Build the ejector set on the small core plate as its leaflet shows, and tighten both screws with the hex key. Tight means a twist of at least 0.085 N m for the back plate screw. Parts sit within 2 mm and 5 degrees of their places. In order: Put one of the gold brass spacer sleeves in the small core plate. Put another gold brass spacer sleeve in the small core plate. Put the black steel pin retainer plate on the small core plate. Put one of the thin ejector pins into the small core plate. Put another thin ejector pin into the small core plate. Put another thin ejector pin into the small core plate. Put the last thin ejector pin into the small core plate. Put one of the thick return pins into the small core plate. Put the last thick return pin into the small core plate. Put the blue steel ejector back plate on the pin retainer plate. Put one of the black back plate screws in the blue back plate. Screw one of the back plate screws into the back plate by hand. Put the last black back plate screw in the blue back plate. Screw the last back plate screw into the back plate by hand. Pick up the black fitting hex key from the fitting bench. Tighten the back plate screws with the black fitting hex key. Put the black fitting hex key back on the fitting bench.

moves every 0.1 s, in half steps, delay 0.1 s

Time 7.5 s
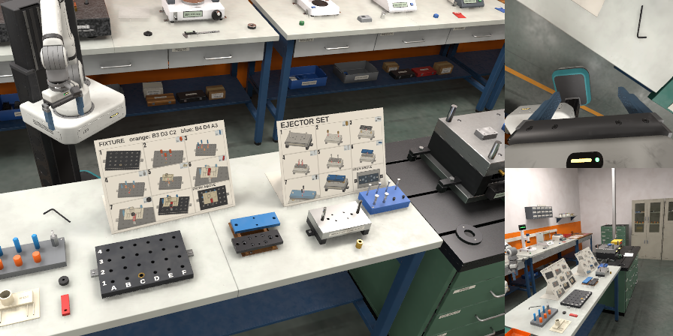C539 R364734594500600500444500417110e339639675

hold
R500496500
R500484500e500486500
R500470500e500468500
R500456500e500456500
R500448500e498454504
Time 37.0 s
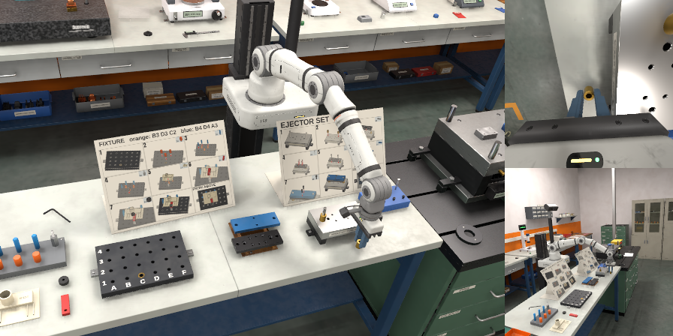C539 R613781516501600500466501594019e576684592

hold
hold
R499488502
R499470502
R501438503
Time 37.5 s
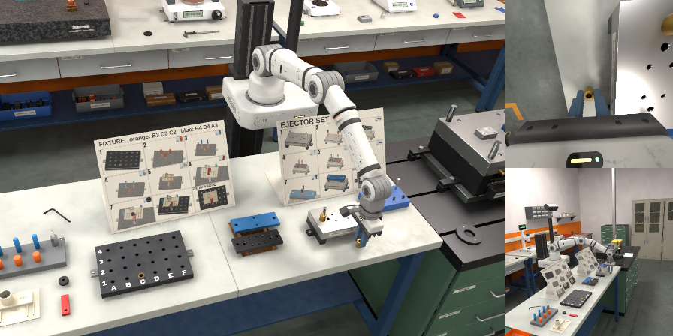C539 R613779516501600500466500594019e576682593

R501414507
R500398518
R501400534
R503410555
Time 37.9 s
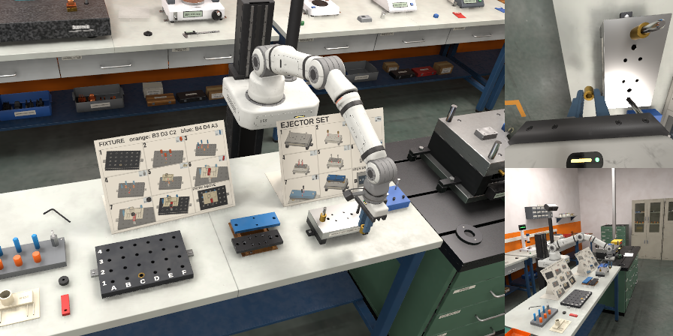C539 R613760520501600499466501594019e574668598

R504428576
R504450589
R503472591
R502500568502502501500
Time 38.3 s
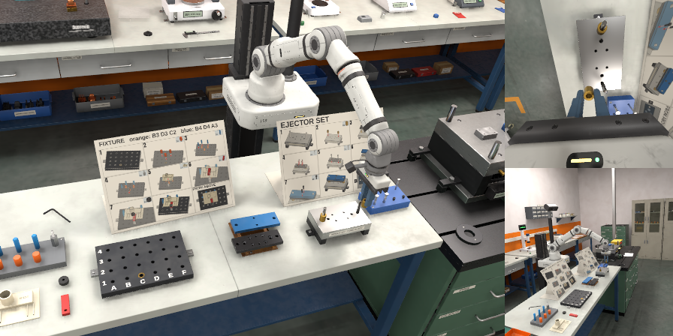C539 R613749537501600499466501594019e573649609

R501518538
R499520515
hold
hold
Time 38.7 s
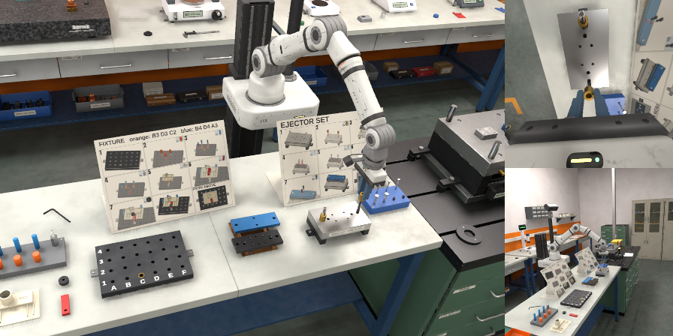C539 R613752542500600500467500594019e574647611

hold
hold
R500502500
R500506500
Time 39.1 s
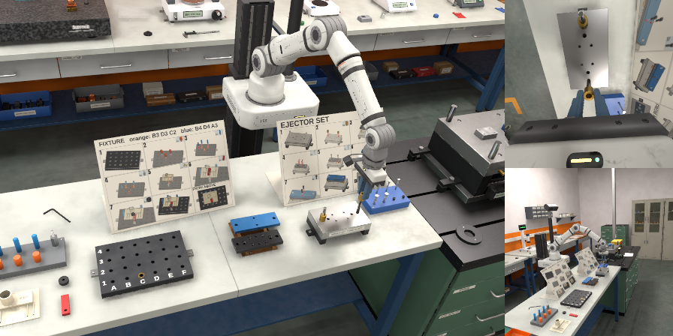C539 R613752542501600500467500594019e574647611

R498508499
R498508499
R500508500
R500508500
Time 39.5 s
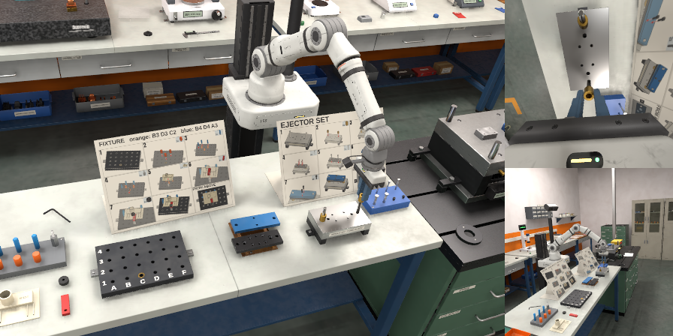C539 R613754542501600500467500594019e574647611

R500506500
hold
hold
R500516500
R500534500
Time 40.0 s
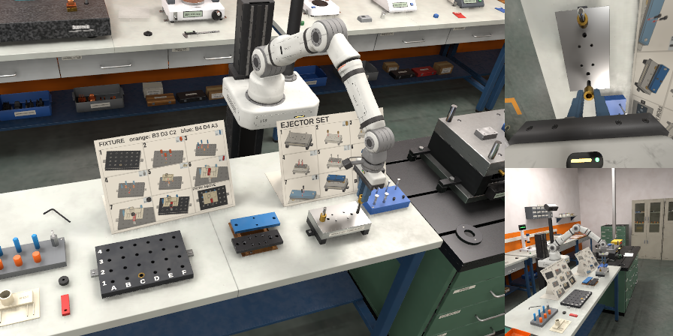C539 R613755542501600500467500594019e574648610

R500550500
R499552502
R499542502
R500528500
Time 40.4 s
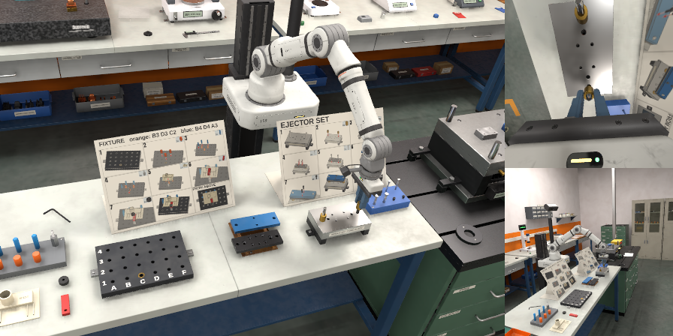C539 R613765542500600500467500594019e576653607

R500514500
hold
hold
R499500502499498502511
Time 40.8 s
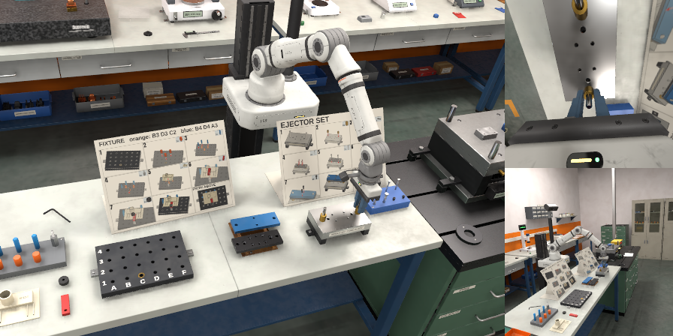C539 R613767542501600500467500594019e576654607

hold
R499500502500500500500
hold
hold
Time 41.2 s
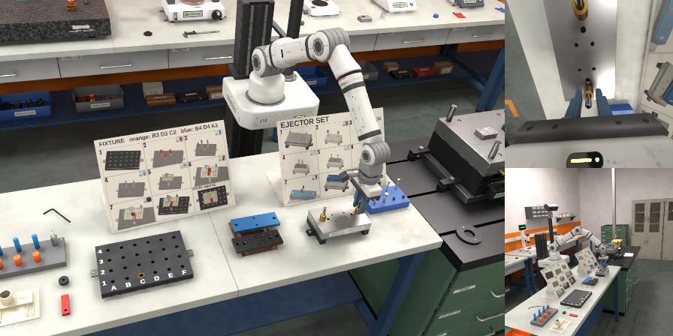C539 R613768542500600500466500594030e576654607

hold
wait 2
R500482500
R496464498
R483452494
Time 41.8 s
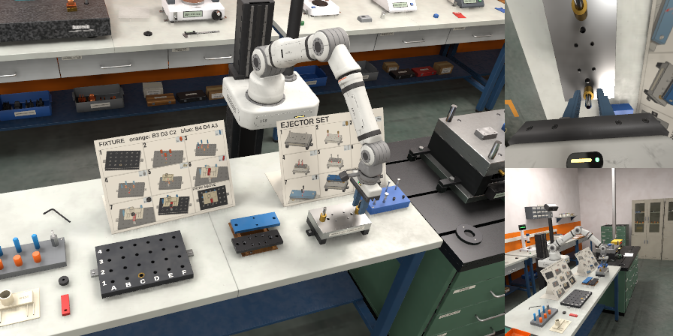C539 R613765542500600500466500594030e576652608

R462458487500500500534
R431478477
R404500467
R393512464
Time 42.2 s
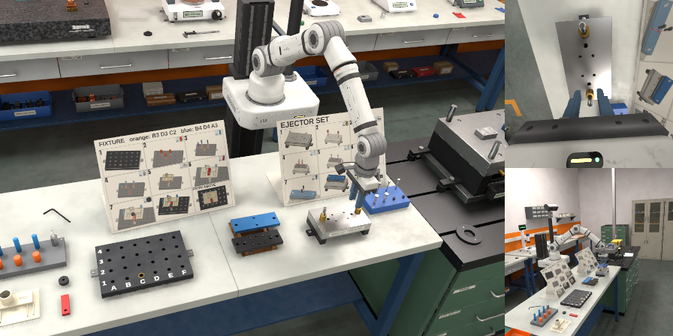C539 R603759538500600500466501594038e568649607

R391514463
R393516464
R391516463
R393516464
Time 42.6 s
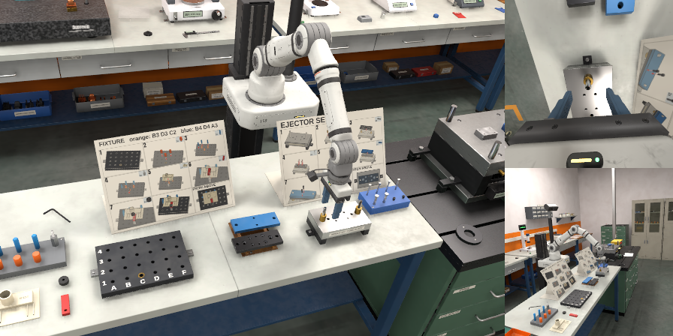C539 R582762530501600500466500594064e557650602

R393514464
R393514464
R391514463
R393516464
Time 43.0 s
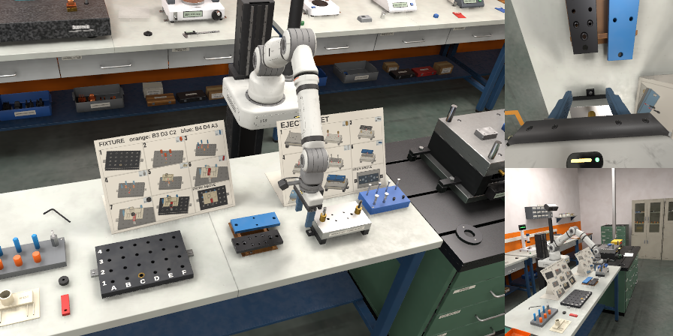C539 R560765522501600500466500594064e546654597

R393514464
R395516465
R401516466
R427520477
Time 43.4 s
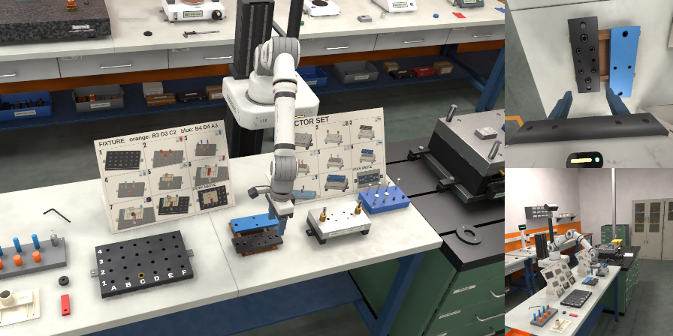C539 R538768514501600500466500594064e535661592

R455522486
R481514493
R493506496
hold
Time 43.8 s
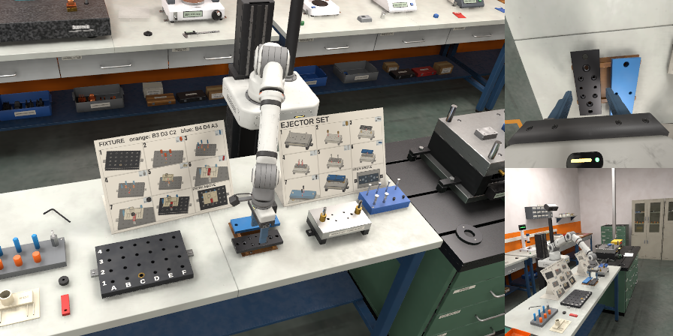C539 R530772511500600500466500594064e531665590

hold
R502510501
R502520501
R502532501
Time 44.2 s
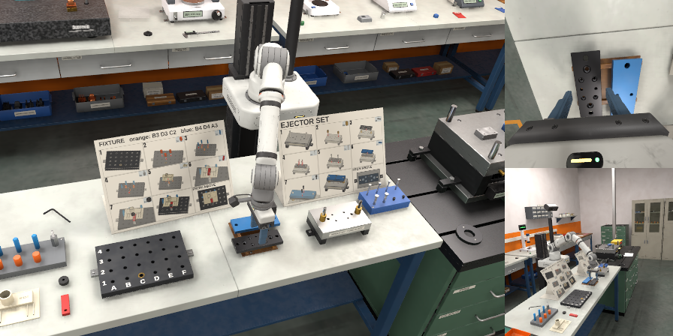C539 R530774511500600500466500594064e531666590

R500536500
R500532500
R500524500
hold
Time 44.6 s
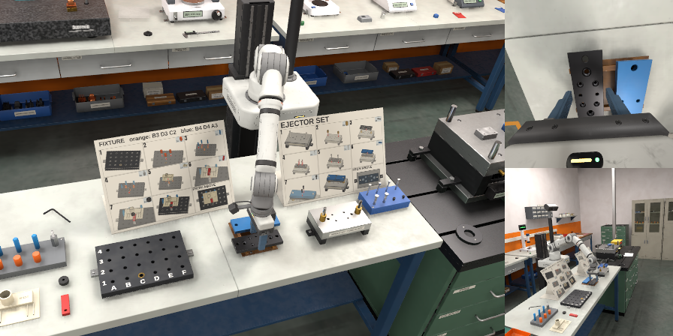C539 R530780511500600500466500594064e531670588

R500504500
hold
hold
R500500500500502500460
R499500502500502500460
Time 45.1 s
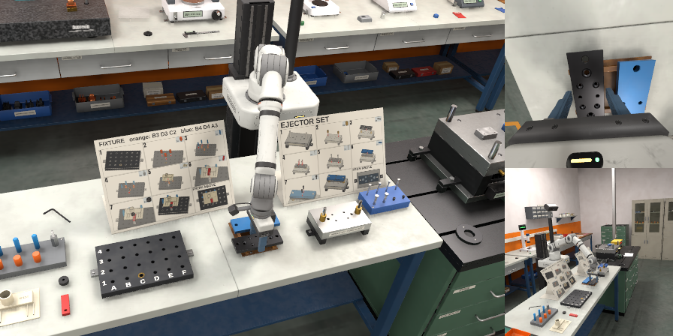C539 R530781511500600500467500594064e531671588

R499500502500500500460
R500498500
R500498500500500500460
R500498500500500500490
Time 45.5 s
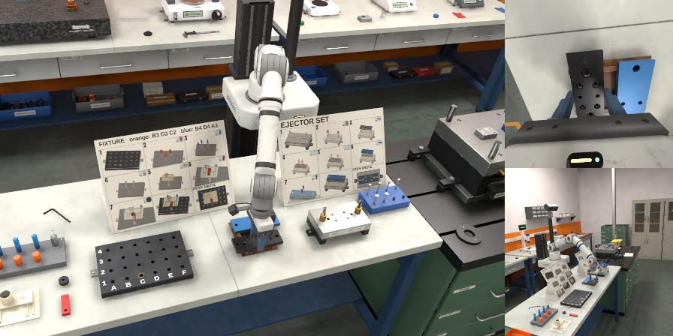C539 R530781511500600500467500594056e531671588

R500498500500500500490
R500498500500500500490
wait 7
R502496501
hold
hold
R500482500
R500464500
R505428503
R514398507
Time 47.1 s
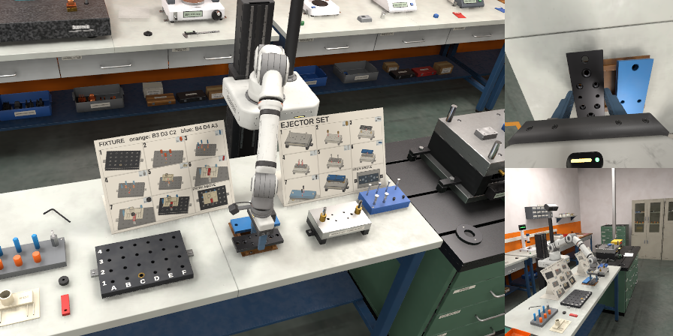C539 R530777511500600500467500594056e532667590

R537388512
R559398521
R586426530
R601446535
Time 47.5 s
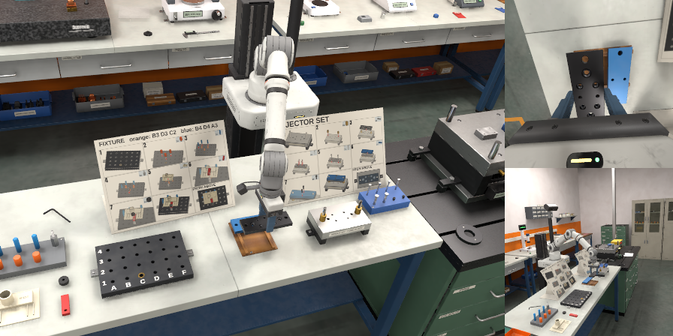C539 R539757514500600500467500594056e538653597

R612468541
R614480540
R614486540
R613486539
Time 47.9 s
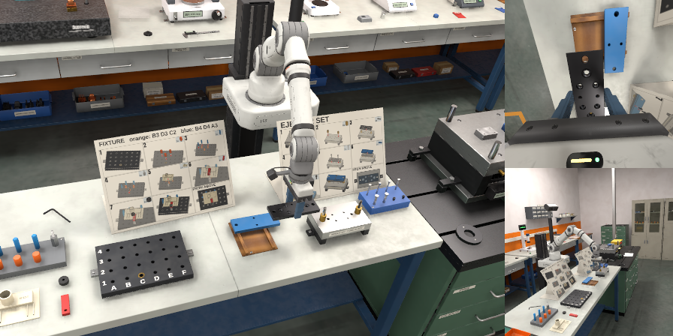C539 R561752522500600500467500594056e549647602

R613484542
R613486542
R613490539
R605498537
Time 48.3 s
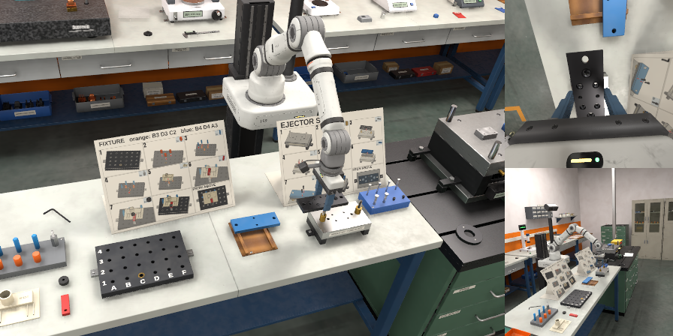C539 R584751531500600500467500594056e560644607

R576512527
R543524517
R514518507
hold
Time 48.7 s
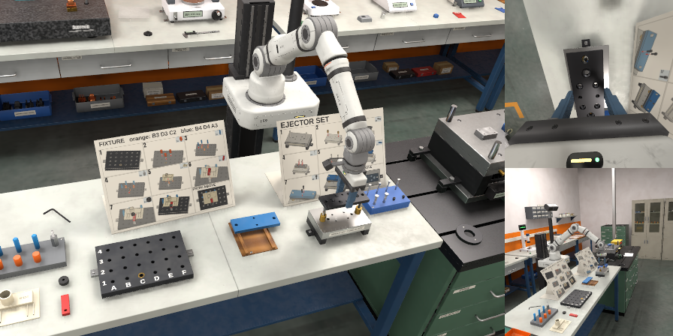C539 R598755536500600500467500594056e566646608

hold
R497494501
hold
hold
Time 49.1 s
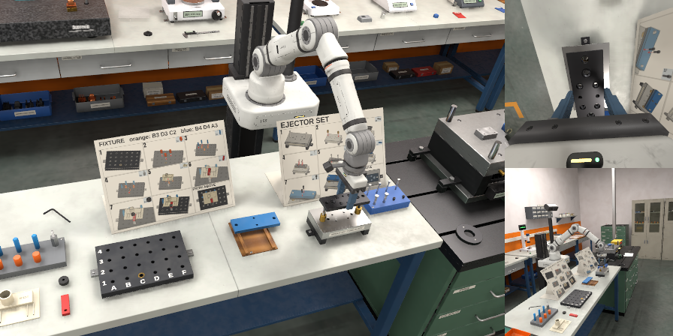C539 R598755536500600500467500594056e566646608

hold
R499496502
hold
hold
hold
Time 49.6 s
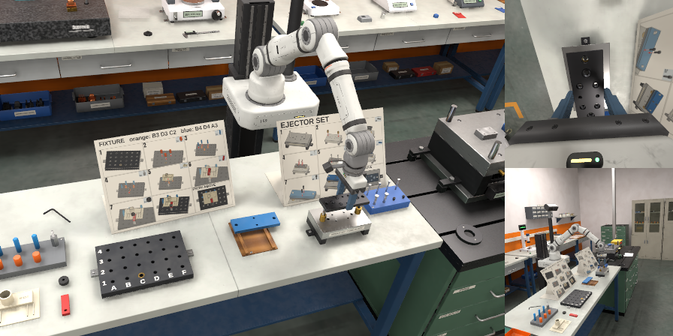C539 R598755536500600500467500594056e566647608

hold
R497498501
R497502501
R497506501
R500506500
R500506500
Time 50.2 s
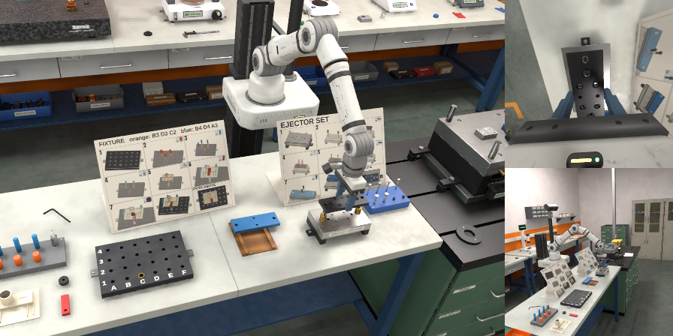C539 R598757536500600500467500594056e566648607

R499504502
R499506502
R499506502
R500506500
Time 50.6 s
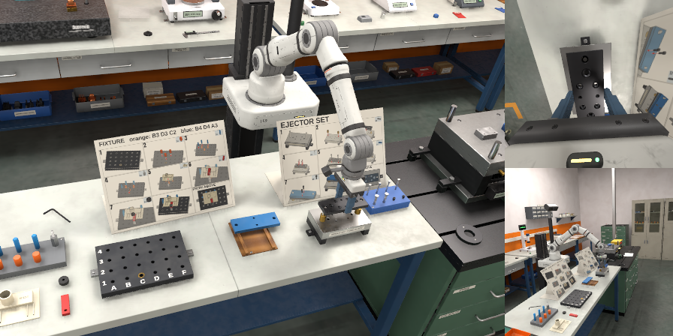C539 R598759536500600500467500594056e567649606

R500506500
R499506502
R499506502
R499506502
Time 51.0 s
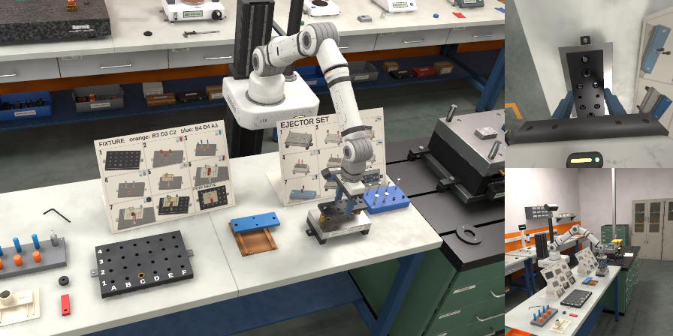C539 R598762536500600500467500594056e567650605

R500506500
R500506500
R499504502
R499500502500500500500
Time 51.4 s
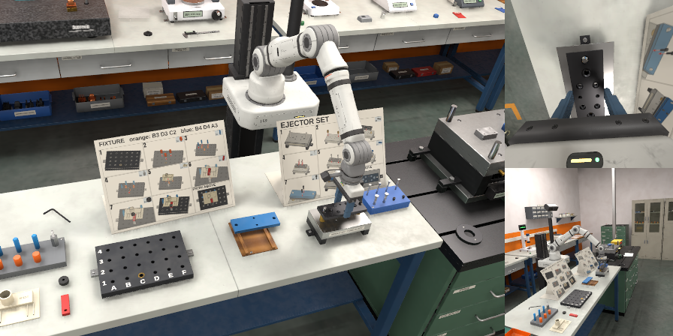C539 R598764536500600500467500594056e567651605

hold
hold
R500500500500500500510
R500500500500500500509
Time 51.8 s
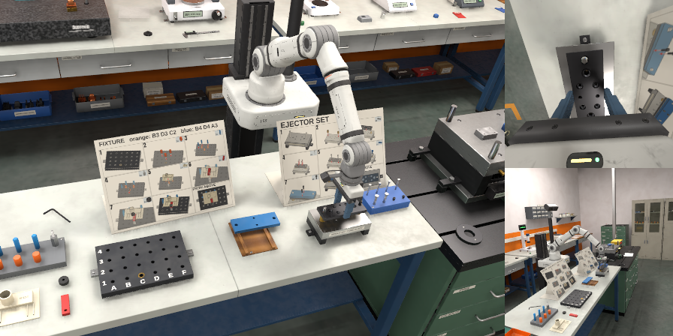C539 R598765536500600500467500594057e567651605

hold
R499502502
hold
R499500502
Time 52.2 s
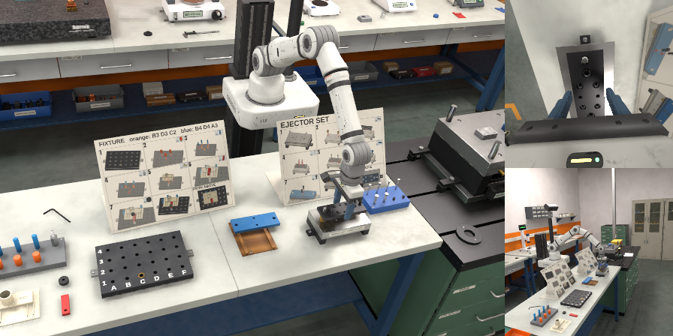C539 R598765536500600500467500594065e568651604

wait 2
R500484500
R503468504
R514448516
R529442535500500500460
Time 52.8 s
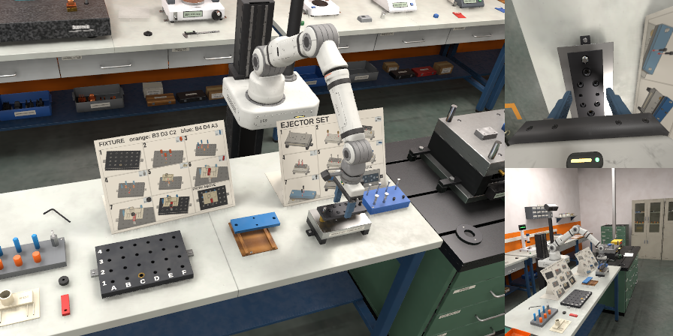C539 R598761536500600500467500594065e567648607

R549454554500500500460
R561478569502500501460
R569494577502500501461
R570500578
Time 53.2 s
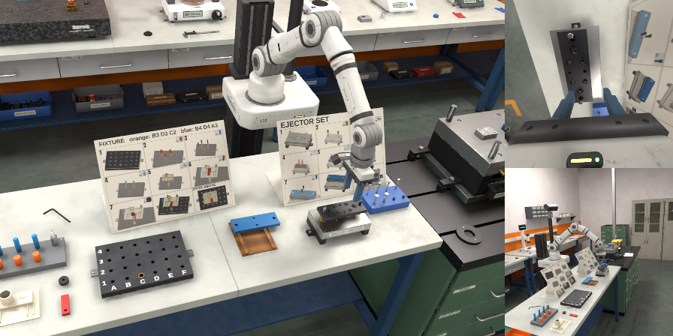C539 R608753548500600500467500594045e572641615

R569500577
R569502577
R566510574
R560518568
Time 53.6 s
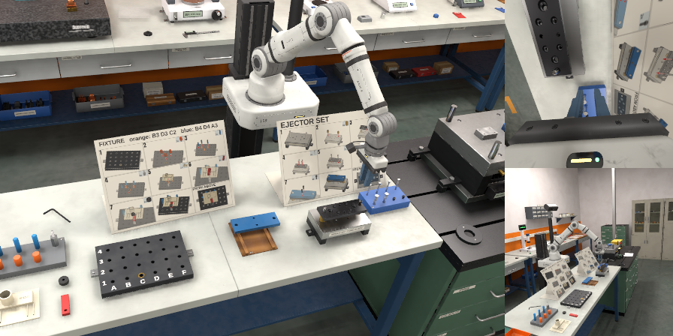C539 R622754564500600500467500594020e579638623

R540526545
R520528523
R505520507
hold
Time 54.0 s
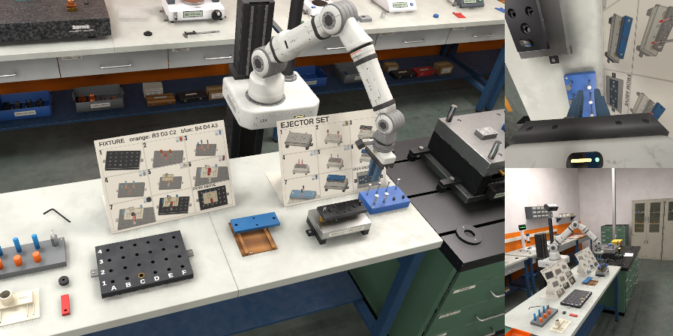C539 R629759572500600500467500594020e583639625

hold
hold
R498514499
R498528499
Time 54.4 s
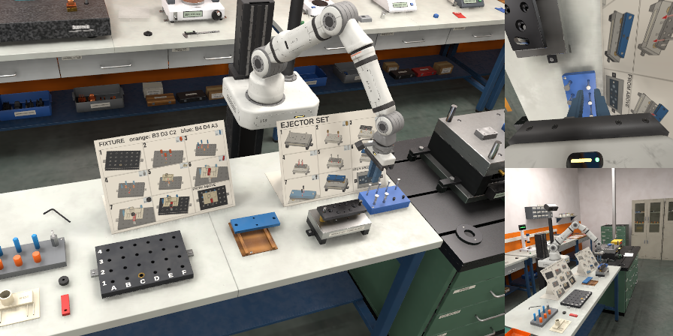C539 R629759573500600500467500594020e583640624

R497536501
R500530500
R499518502
hold
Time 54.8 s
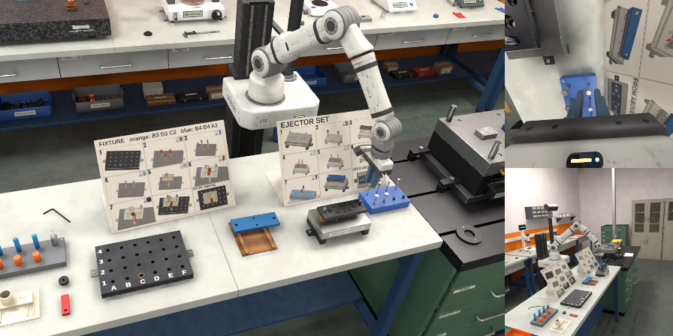C539 R629766573500600500467500594020e585643622

R500500500
hold
R500498500500498500480
hold
hold
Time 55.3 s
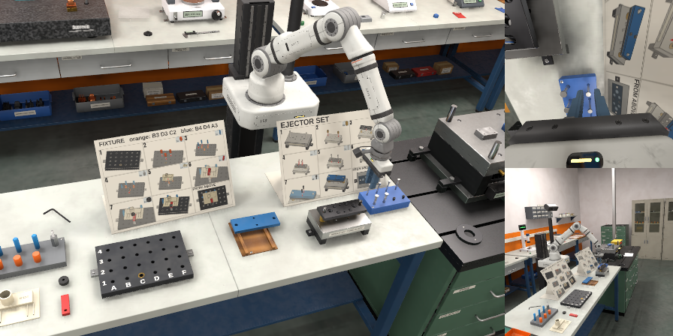C539 R629766573500600500466500594018e585643622

R500500500
hold
hold
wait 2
R500482500
